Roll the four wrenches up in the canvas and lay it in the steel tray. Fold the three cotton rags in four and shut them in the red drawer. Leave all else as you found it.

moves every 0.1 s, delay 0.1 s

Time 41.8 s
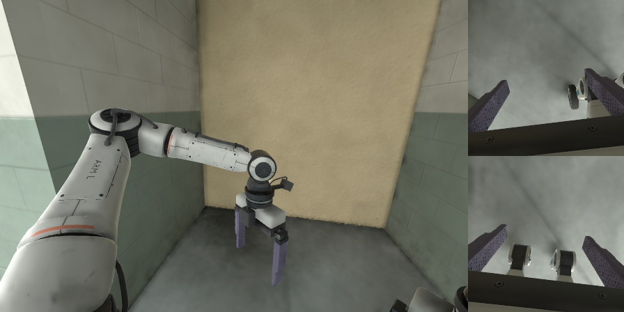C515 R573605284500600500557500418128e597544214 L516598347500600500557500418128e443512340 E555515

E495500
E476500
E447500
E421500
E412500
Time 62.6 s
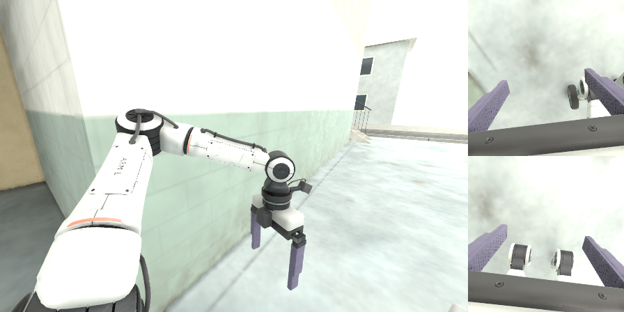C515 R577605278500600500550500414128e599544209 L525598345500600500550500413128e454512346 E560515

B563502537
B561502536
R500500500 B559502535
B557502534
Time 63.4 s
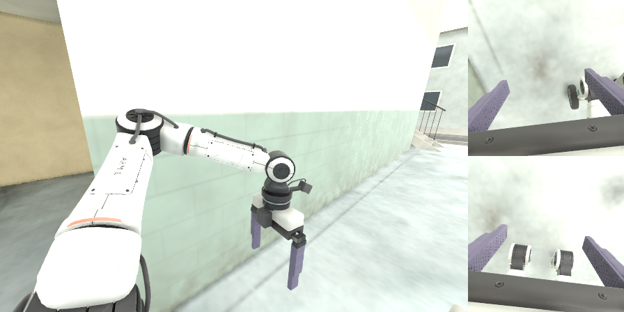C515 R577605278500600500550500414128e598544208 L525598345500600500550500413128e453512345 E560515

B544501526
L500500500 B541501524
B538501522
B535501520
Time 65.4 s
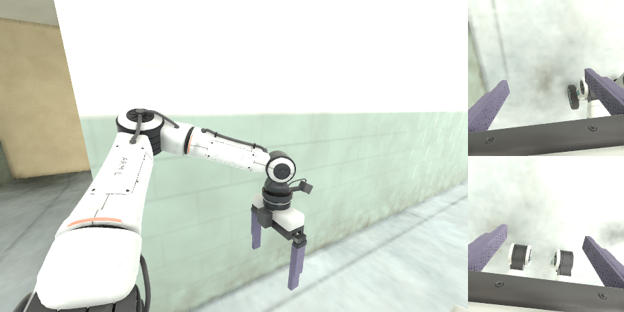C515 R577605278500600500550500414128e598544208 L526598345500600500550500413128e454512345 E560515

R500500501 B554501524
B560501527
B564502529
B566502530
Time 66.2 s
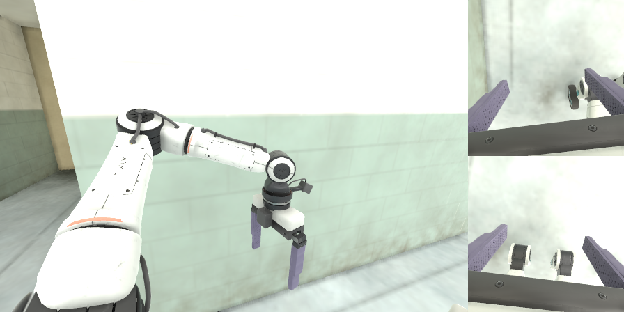C515 R577605278500600500550500414128e599544209 L526598345500600500550500413128e454512346 E560515

B563502528
B559501526
B553501524
B547501521
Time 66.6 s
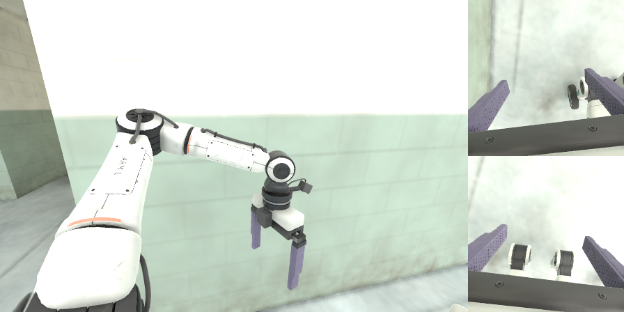C515 R577605278500600500550500414128e598544208 L525598345500600500550500413128e454512345 E560515

L500500500 B540501518
R500500499 B533500514
B524500511
B515500507
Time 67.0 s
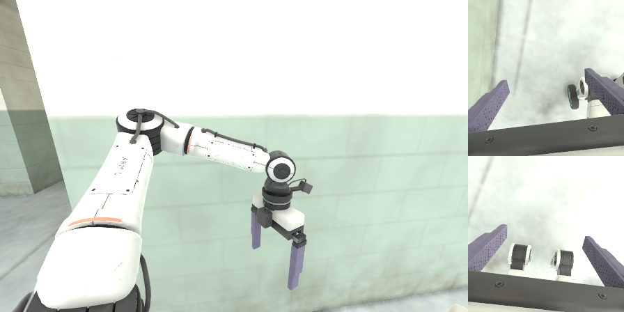C515 R577606278500600500550500414128e597544206 L526598345500600500550500413128e453512345 E560515

hold
hold
hold
hold
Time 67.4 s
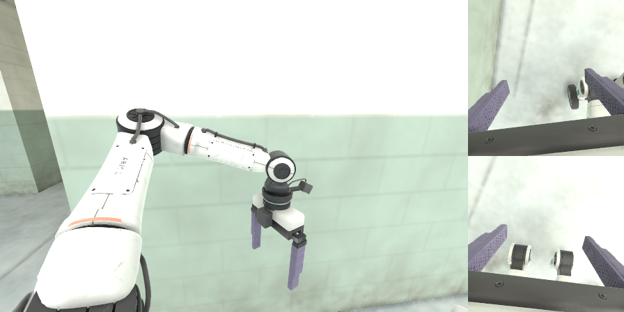C515 R577605278500600500550500414128e596544206 L526598345500600500550500413128e453512344 E560515

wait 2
E499500
E487498
E462494
E429489
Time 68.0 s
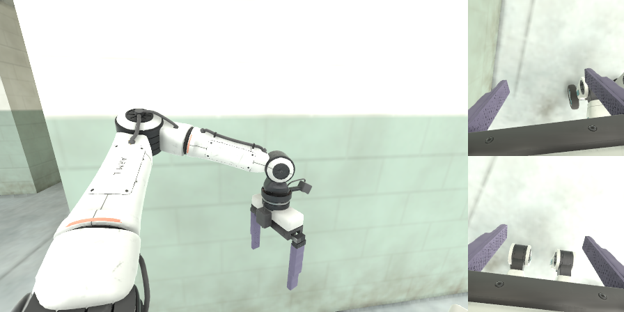C515 R577606279500600500551500414128e596544207 L524598345500600500551500414128e452512344 E559515

E397485
E371482
E356480
E351479
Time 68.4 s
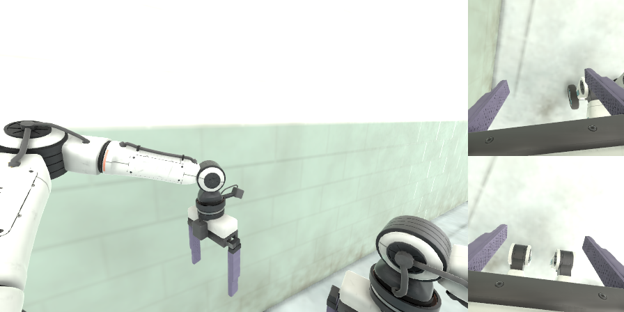C511 R552607304500600500580500440128e597545244 L478599346500600500579500439128e411513317 E537512

E359480
E377482
E406486
E441491
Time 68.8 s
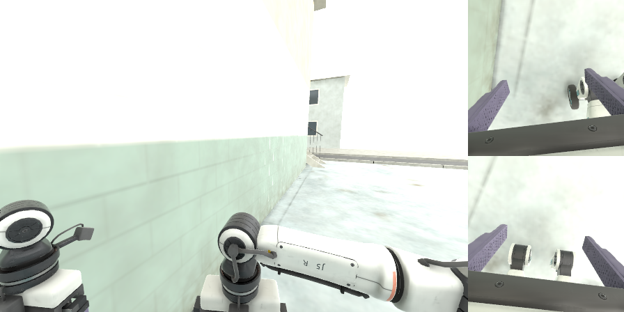C506 R492609319500600500600500503128e565548301 L408601306500600500600500502128e374515241 E498506

hold
hold
hold
hold
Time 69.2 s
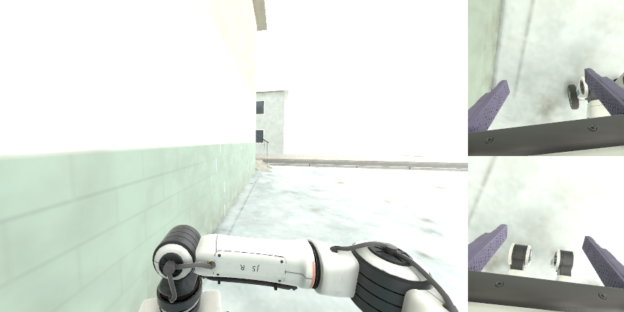C504 R479610317500600500598500518128e553548309 L398602291500600500599500517128e374516223 E490505

hold
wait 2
E486504
E461510
E435517
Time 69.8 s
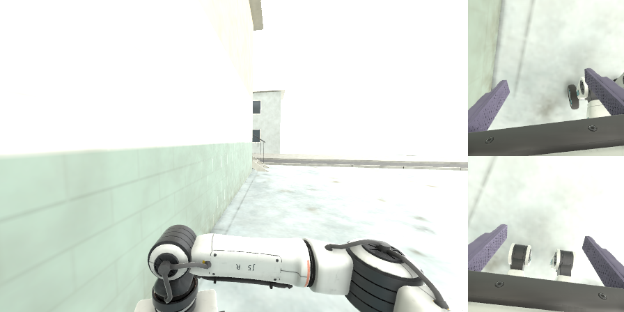C505 R474609315500600500597500523128e548548312 L394602285500600500597500523128e374515216 E487506

E425519
E438516
hold
hold
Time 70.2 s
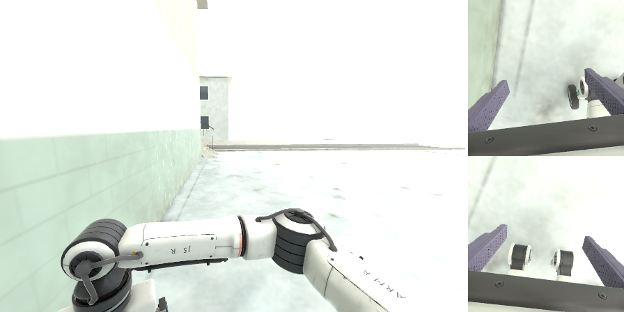C509 R451608305500600500587500549128e524546322 L383600255500600500588500548128e382514182 E471510

hold
hold
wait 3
B500500501
B500500504
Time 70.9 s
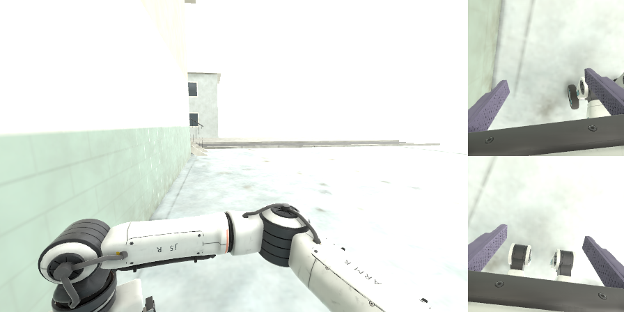C510 R449608304500600500587500550128e522546322 L382600252500600500587500550128e383514180 E470510

B500500509
B500500514
B500500519
B500500524
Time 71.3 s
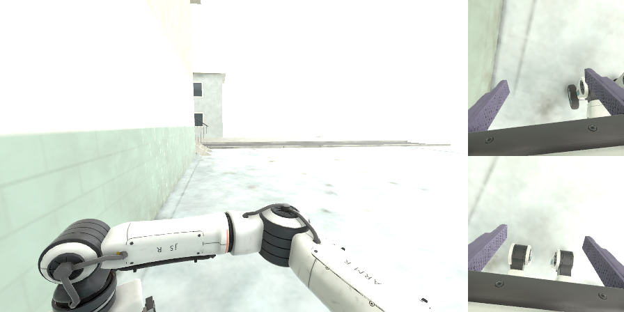C510 R449608304500600500587500550128e522546322 L382600252500600500587500550128e383514180 E470510

L500500499 B500500529
B500500533
R499500499 B500500537
B500500542
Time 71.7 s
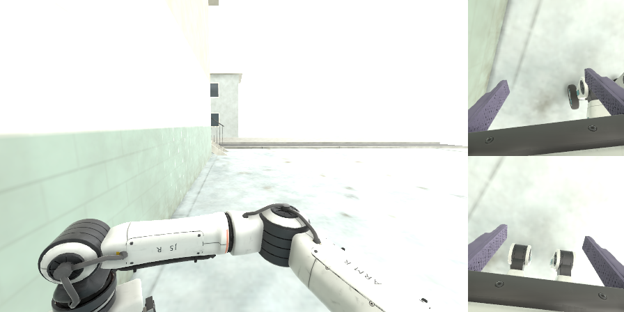C510 R449608304500600500587500550128e523546322 L382600252500600500587500550128e382514181 E470510

B500500546
B500500550
B500500554
B500500558
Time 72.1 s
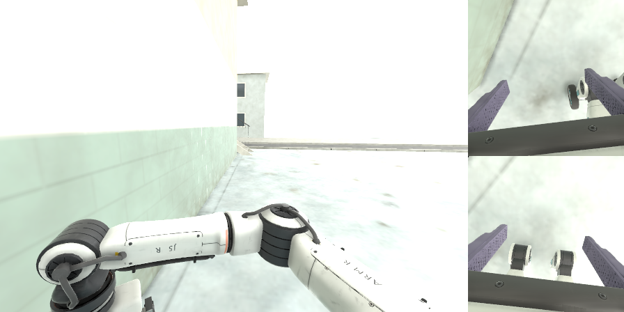C510 R449608304500600500587500550128e521546322 L382600252500600500587500550128e383514179 E470510

L499500499 B500500561
B500500564
B500500568
B500500571
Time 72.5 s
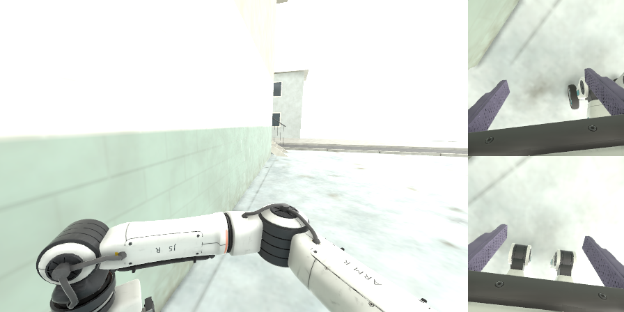C510 R449608304500600500587500550128e524546322 L382600252500600500587500550128e382514182 E470510

B500500573
B500500576
B500500578
B500500580
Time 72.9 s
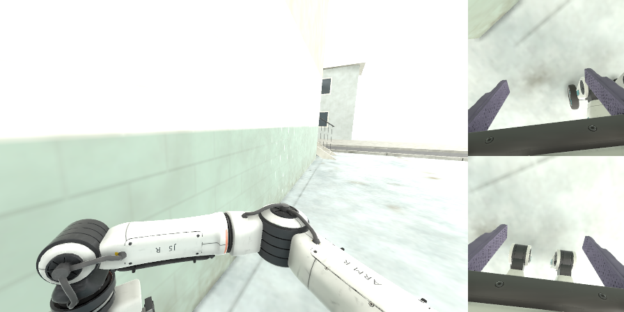C510 R449608304500600500587500550128e521546322 L382600252500600500587500550128e383514179 E470510

B500500581
B500500583
R499500500 B500500584
B500500585
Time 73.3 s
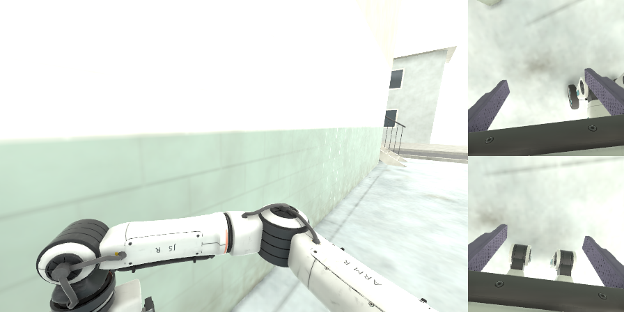C510 R449608304500600500587500550128e521546322 L382600252500600500587500550128e383514179 E470510

B500500586
B500500586
B500500586
B500500585
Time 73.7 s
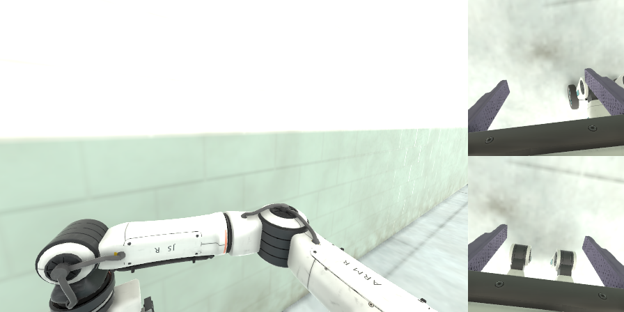C510 R449608304500600500587500550128e521546322 L382600252500600500587500550128e383514179 E470510

B500500585
B500500585
B500500584
B500500582
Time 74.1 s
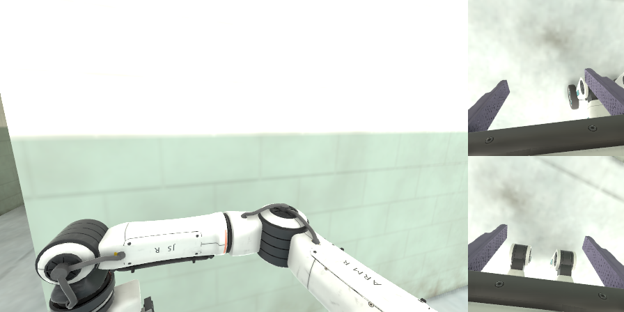C510 R449608304500600500587500550128e521546322 L382600252500600500587500550128e383514179 E470510

B500500580
B500500578
B500500577
B500500574
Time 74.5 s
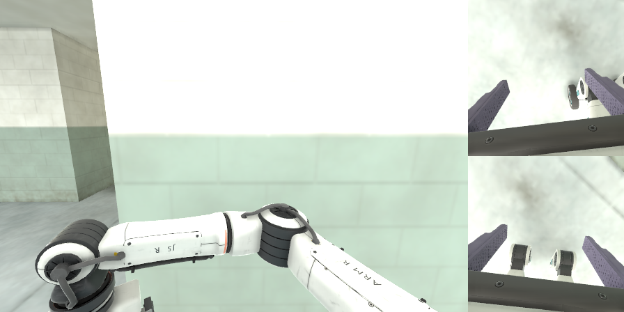C510 R449608304500600500587500550128e521546322 L382600252500600500587500550128e383514179 E470510

B500500572
R501500500 B500500569
B500500566
B500500562
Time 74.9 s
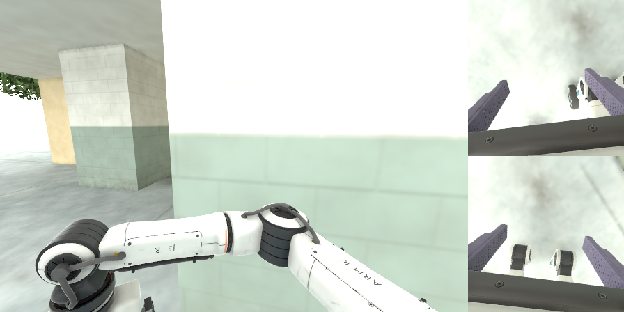C510 R449608304500600500586500550128e521546322 L382600252500600500587500550128e383514179 E470510

B500500559
B500500555
B500500551
B500500547
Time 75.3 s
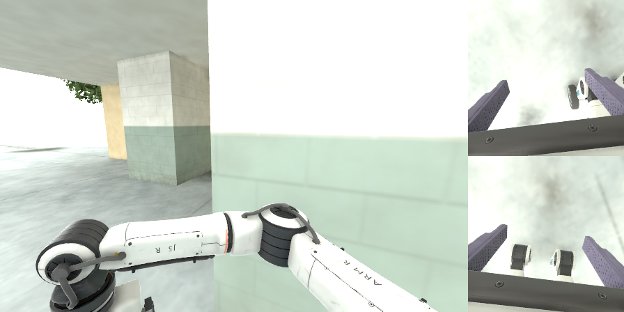C510 R449608304500600500587500550128e524546322 L382600252500600500587500550128e382514181 E470510

B500500544
L501500501 B500500540
B500500535
B500500530
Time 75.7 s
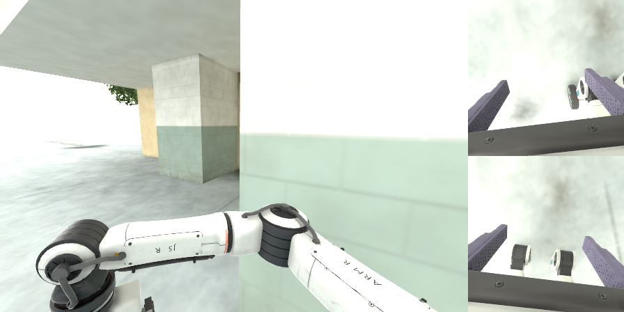C510 R449608304500600500587500550128e521546322 L382600252500600500587500550128e383514179 E470510

B500500525
B500500520
R501500501 B500500516
L500500501 B500500511
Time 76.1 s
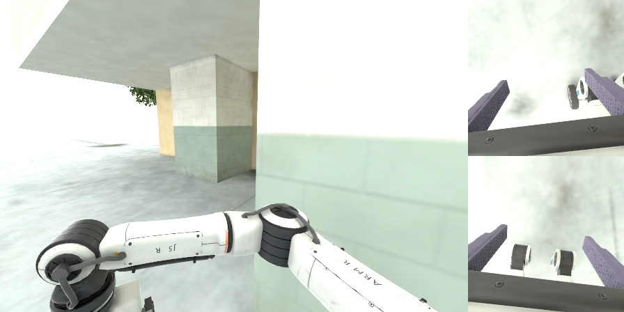C510 R449608304500600500587500550128e522546322 L382600252500600500587500550128e383514179 E470510

B500500506
B501500502
B503500500
B506500500
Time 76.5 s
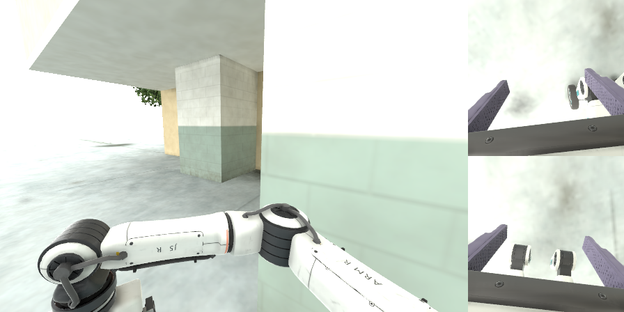C510 R449608304500600500587500550128e522546322 L382600253500600500587500550128e383514180 E470510

B509500500
B512500500
B516500500
B519500500
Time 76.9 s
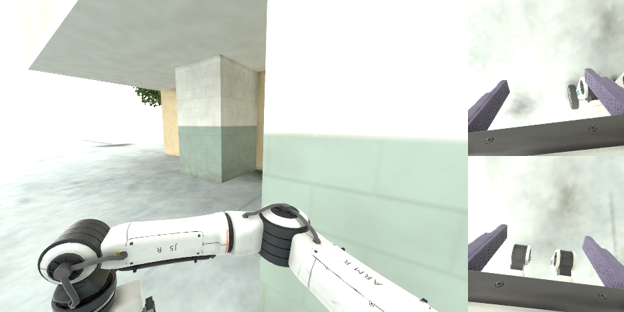C510 R449608304500600500587500550128e522546323 L382600253500600500587500550128e383514180 E470510

B523500500
B526500500
B529500500
B532500500
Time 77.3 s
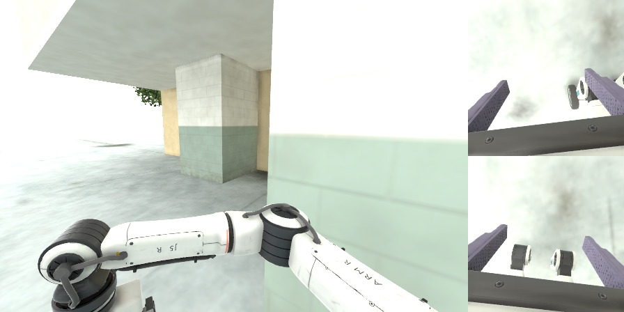C510 R449608304500600500587500550128e523546321 L382600252500600500587500550128e383514178 E470510

B535500500
B537500500
B540500500
B544500500
